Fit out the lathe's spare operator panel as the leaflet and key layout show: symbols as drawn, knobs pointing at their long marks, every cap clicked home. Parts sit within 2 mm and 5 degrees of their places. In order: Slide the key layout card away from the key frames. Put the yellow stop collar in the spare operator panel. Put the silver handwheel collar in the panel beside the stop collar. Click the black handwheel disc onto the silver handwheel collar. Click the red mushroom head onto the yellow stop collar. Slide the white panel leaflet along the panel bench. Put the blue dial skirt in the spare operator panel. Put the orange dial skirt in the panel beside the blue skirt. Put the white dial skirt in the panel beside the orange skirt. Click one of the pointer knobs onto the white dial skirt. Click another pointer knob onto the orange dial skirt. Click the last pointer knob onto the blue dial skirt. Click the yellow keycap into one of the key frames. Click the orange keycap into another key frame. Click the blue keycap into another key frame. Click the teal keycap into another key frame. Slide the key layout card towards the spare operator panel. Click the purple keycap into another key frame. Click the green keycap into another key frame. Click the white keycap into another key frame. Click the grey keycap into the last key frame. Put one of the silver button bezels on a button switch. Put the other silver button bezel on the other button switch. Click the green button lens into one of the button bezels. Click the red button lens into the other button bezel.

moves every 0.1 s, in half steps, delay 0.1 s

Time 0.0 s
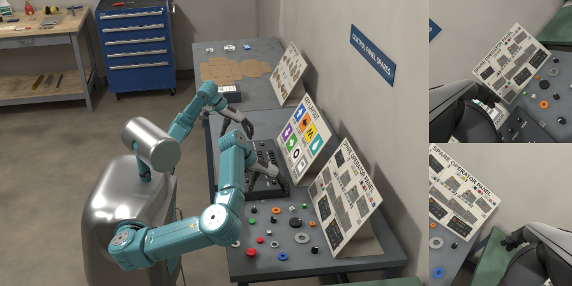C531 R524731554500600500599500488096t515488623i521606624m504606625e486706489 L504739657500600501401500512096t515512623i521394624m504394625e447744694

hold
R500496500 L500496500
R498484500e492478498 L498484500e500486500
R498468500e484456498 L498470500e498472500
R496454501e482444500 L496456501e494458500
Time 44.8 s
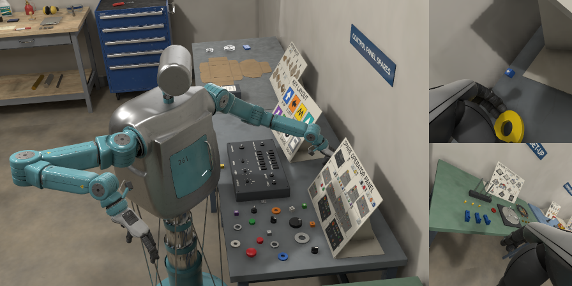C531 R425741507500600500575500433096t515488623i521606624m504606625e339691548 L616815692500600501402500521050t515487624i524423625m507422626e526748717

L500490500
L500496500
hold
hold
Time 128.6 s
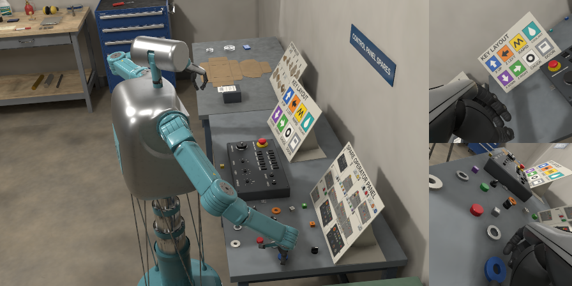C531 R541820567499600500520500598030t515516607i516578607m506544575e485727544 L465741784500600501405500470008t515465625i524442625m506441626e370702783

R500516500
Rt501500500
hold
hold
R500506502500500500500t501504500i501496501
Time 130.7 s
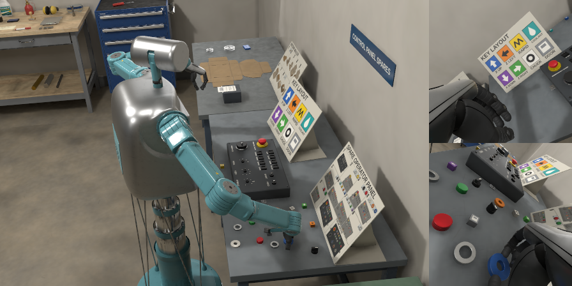C531 R549816583499600499526501597019t517522607i517569608m506544567e488728547 L465741784500600501405500470008t515465625i524442625m506441626e370702783

R531480582500504500500m500500497e528498519
R529478583500504498500e532500522
R526474585500504498500
R523472588500504500500m500501499
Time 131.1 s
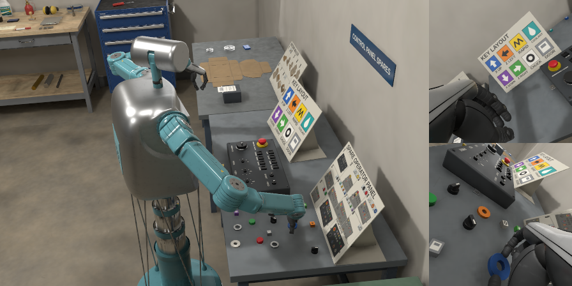C531 R556811601500600499529501596019t517522607i517570608m506544564e494729551 L465741784500600501405500470008t515465625i524442625m506441626e370702783

R521470590502504500500
R518468593502504500500
R514468594500506500500
R509464597500506500500
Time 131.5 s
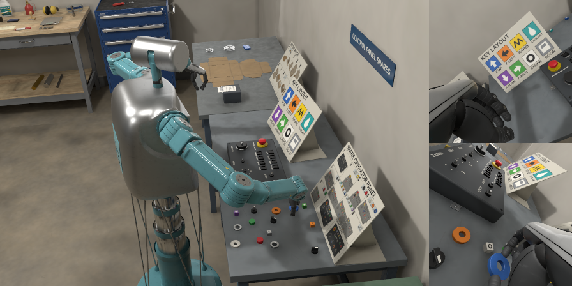C531 R560805620499600500531500595020t517522607i517570608m506545563e500730557 L465741784500600501405500470008t515465625i524442625m506441626e370702783

R502462599500506500500
R498460600500506500500e534492537
R491460601500508498500
R486460599500508498500
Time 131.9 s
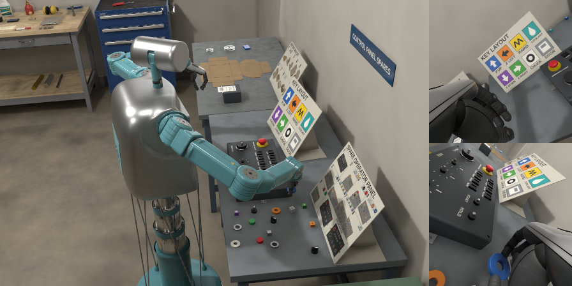C531 R560797640500600499536501593020t517522607i517570608m506545563e507730565 L465741784500600501405500470008t515465625i524442625m506441626e370702783

R478462598502508500500
R473462594502510500500
R465466590500510500500
R462470587500510500500
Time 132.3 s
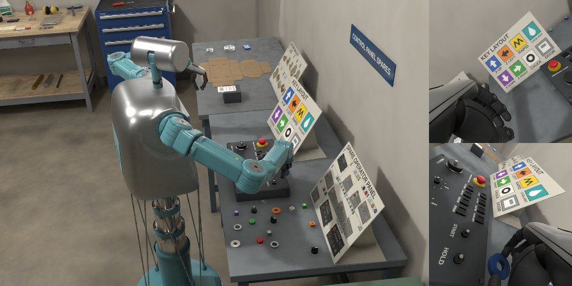C531 R555789661500600500542500591020t517522607i517570608m506545563e513730574 L465741784500600501405500470008t515465625i524442625m506441626e370702783

R457476582500510500500
R454480577500510500500
R451484572500510500500e512508550
R450488568500510500500
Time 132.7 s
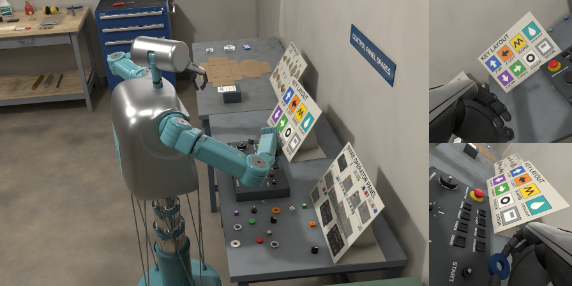C531 R546784677500600499548501588020t517522607i517570608m506545563e516732585 L465741784500600501405500470008t515465625i524442625m506441626e370702783

R449494564500510500500
R448502561500510500500
R447508557502510500500
R445514554500510500500
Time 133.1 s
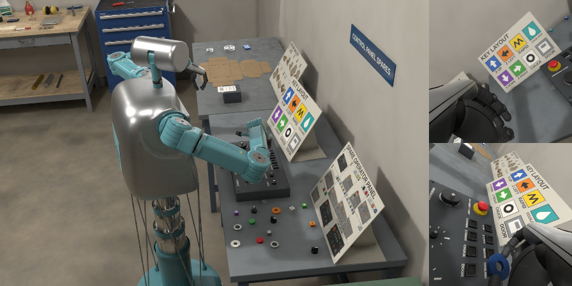C531 R535784691500600500554500584020t517522607i517570608m506545563e518735596 L465741784500600501405500470008t515465625i524442625m506441626e370702783

R446518551500508500500
R447524549500508500500
R448532545500510500500e483528551
R448540543500510500500e479528550
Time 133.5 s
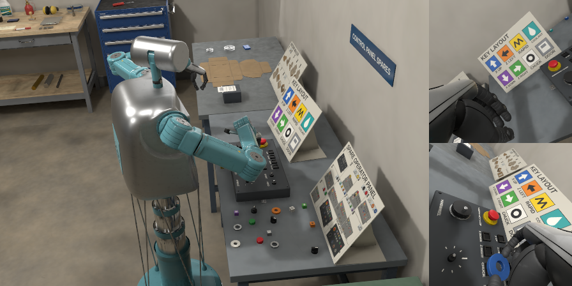C531 R524788701500600500560501580020t517522607i517570608m506545563e515741607 L465741784500600501405500470008t515465625i524442625m506441626e370702783

R453548538500510500500e474532545
R459554533500510500500e470534538
R472554522
R483544512500504500500
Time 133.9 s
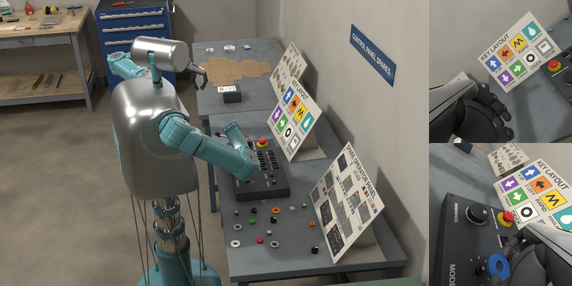C531 R515798709499600499565501576020t517522607i517570608m506545563e510748617 L465741784500600501405500470008t515465625i524442625m506441626e370702783

R493524504
hold
hold
R502502499
R502506499
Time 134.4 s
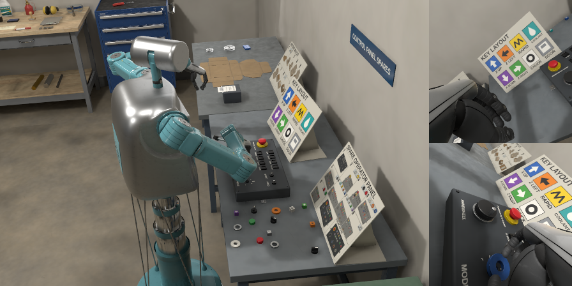C531 R513803710499600499567501575020t517522607i517570608m506545563e507750619 L465741784500600501405500470008t515465625i524442625m506441626e370702783

R502514499
R500518500
R500518500
R500516500
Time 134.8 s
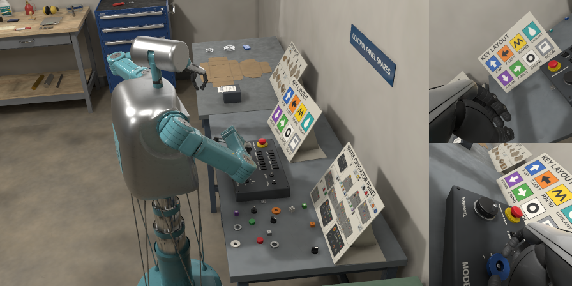C531 R514805709499600499567501575020t517522607i517570608m506545563e506751618 L465741784500600501405500470008t515465625i524442625m506441626e370702783

R502514500
R502510500
hold
hold
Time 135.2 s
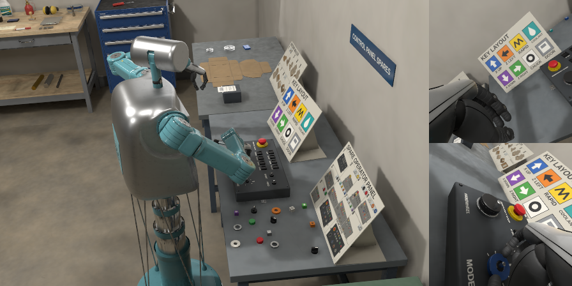C531 R514808709499600499566501575020t517523607i517570608m506545563e506752618 L465741784500600501405500470008t515465625i524442625m506441626e370702783

hold
R502502500t500503500i500497499
R502500500t500500501i500499500
Rt500499500i500501500
R500498500t500498500i500502500
R500484500t500497500i500503500
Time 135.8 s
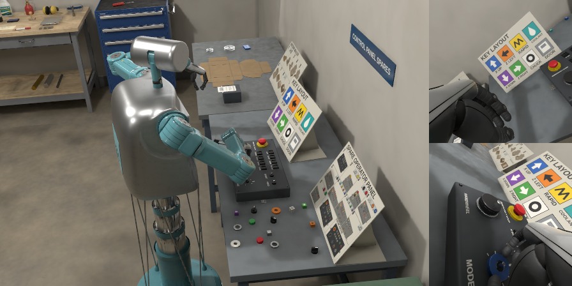C531 R514807710499600499566501575021t517522607i517571608m506545563e506752619 L465741784500600501405500470008t515465625i524442625m506441626e370702783

R500468498t499497500i500503500
R505456489500504500500t499495500i499506500m500499504
R511454474500506500500m500499507e520482478
R521460448500508500500t500498500m500499507e523480450
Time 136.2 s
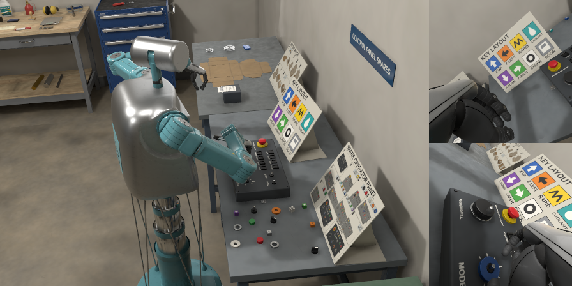C531 R514801708499600499568501574028t516517607i517576608m506544565e507751618 L465741784500600501405500470008t515465625i524442625m506441626e370702783

R530466421500510500500m500500506e521482425
R536478404500510500500m500500504e513484406
R538490396500508500500m500500503e504484400
R541500395500508500500e497480396
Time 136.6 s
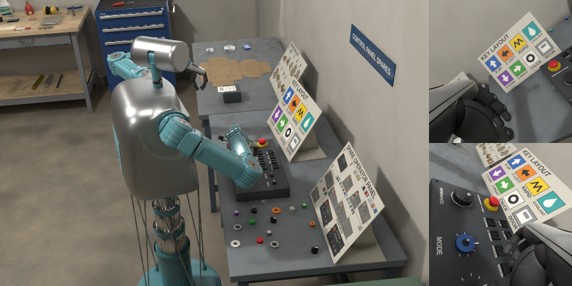C531 R521795691500600500572500569030t516516607i516578608m506543573e511747604 L465741784500600501405500470008t515465625i524442625m506441626e370702783

R541506395500508500500e490478399
R540514397500508500500e483476403
R538520396500508500500e478476408
R538528396500510500500e472476415
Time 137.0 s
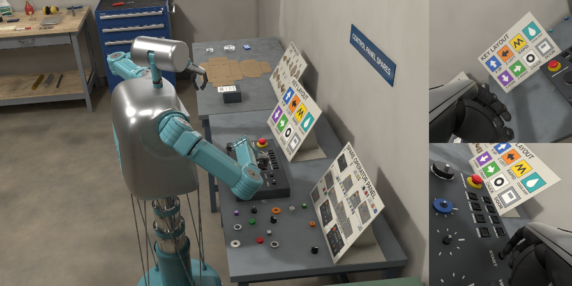C531 R529796669500600500576500565029t516516607i516578608m506543574e509743582 L465741784500600501405500470008t515465625i524442625m506441626e370702783

R538534398500510500500
R539540402500508500500
R536542406498508500500
R531544417498508500500
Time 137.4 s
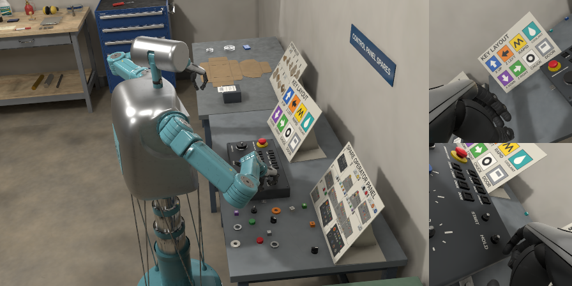C531 R537804648500600501580500560029t516516607i516578608m506543574e503738565 L465741784500600501405500470008t515465625i524442625m506441626e370702783

R528542431500506500500
R521540448500506500500
R514534462500506500500
R507520479
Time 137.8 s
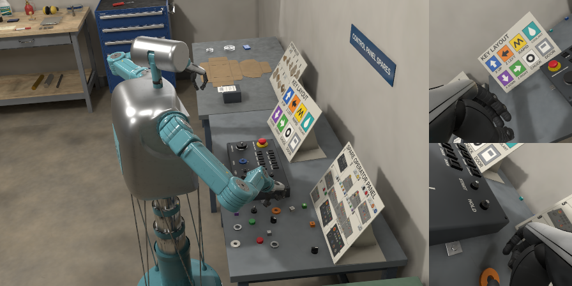C531 R542812635500600500583500556029t516516607i516578608m506543574e498736558 L465741784500600501405500470008t515465625i524442625m506441626e370702783

hold
hold
hold
R500512502
R502524500
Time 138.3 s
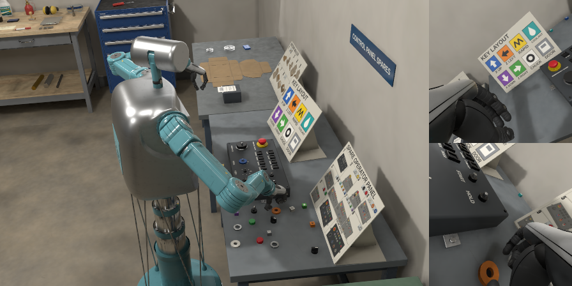C531 R543814633500600500583500555029t516516607i516578608m506543574e497736558 L465741784500600501405500470008t515465625i524442625m506441626e370702783

R502532500
R500532500
R500528500e503508511
R500520500
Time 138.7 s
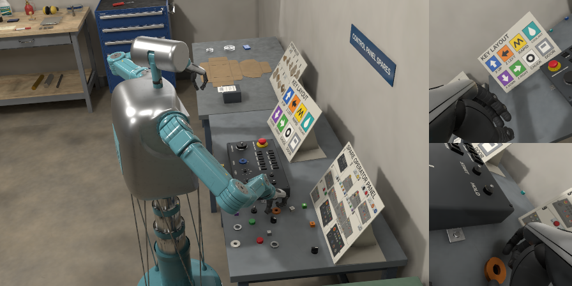C531 R543820633500600500583500555029t516516607i516578608m506543574e497739560 L465741784500600501405500470008t515465625i524442625m506441626e370702783

R502512500
hold
hold
hold
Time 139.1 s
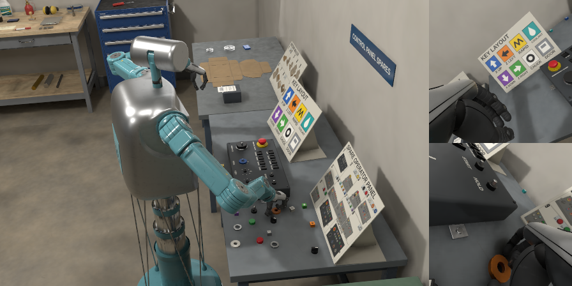C531 R543822633500600500583500555029t516516607i516578608m506543574e497739561 L465741784500600501405500470008t515465625i524442625m506441626e370702783

R498506500t500505500i500495500
R498504500
Ri501495500
Rt501503500i501495500
Ri501495500
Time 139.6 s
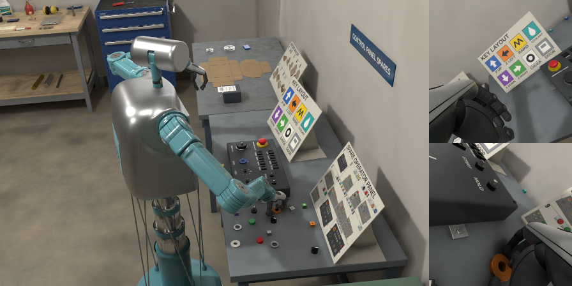C531 R543822633500600500583500555022t516521607i517573607m506543574e497739561 L465741784500600501405500470008t515465625i524442625m506441626e370702783

Rt501501500i500498500
Rt500499500
R500500500t500502499i500498499m500500497
R500488500t500504499i500496499
R499470504m500500497
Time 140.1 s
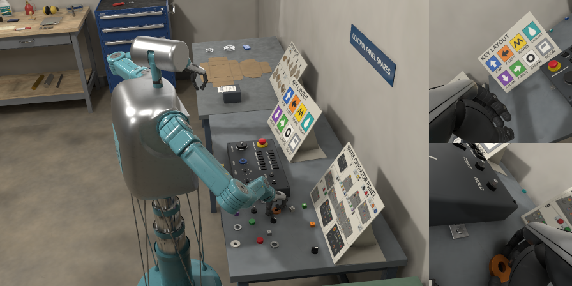C531 R543822633500600500583500555021t516521606i517570607m506543573e497739561 L465741784500600501405500470008t515465625i524442625m506441626e370702783

R493450521500498500500i501495499m500500497
R486440542500496500500t500502500i500497500m500500497
R480436565500494500500m500500497
R474436580500494502500t500502499
